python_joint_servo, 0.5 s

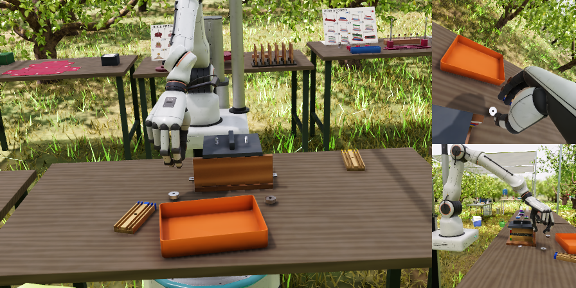R joints 3 8 116 -26 24 22, 646 -41 123, 0 0 -100, 96 -27 0, 33, tips 21 39 176, 34 95 178, 9 92 178, -14 57 94, -30 55 84. Torso joints 482. Base. Camera 2033 118 667, -94 -3 -34, -2 100 -5
arm.servo_j([0.060, 0.136, 2.020, -0.457, 0.424, 0.391])
arm.gripper.move(0.033)
arm.move_thumb(0.021, 0.039, 0.176)
arm.move_index(0.034, 0.095, 0.178)
arm.move_middle(0.009, 0.092, 0.178)
arm.move_ring(-0.014, 0.057, 0.094)
arm.move_little(-0.030, 0.055, 0.084)
torso.move(0.482)
base.move(0.000, 0.000, 0.000)

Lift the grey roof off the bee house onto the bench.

arm.servo_j([-0.135, 0.057, 2.014, -0.920, 0.813, 1.026])
arm.gripper.move(0.022)
arm.move_thumb(0.022, 0.048, 0.175)
arm.move_index(0.033, 0.088, 0.177)
arm.move_middle(0.009, 0.089, 0.177)
arm.move_ring(-0.014, 0.057, 0.091)
arm.move_little(-0.030, 0.055, 0.082)
